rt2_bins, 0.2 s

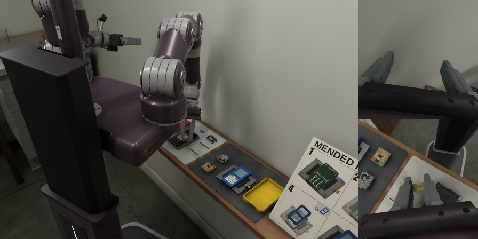R 309 -120 68, -56 -22 -80, -37 93 0, 24. L 461 256 350, 90 -32 -29, -25 -93 26, 94. Base. Camera -519 -596 821, 70 43 -57, 52 -85 0

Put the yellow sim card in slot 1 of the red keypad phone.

0 133 132 128 128 127 174 217 128 128 128 128 128 128 0 128 128 128
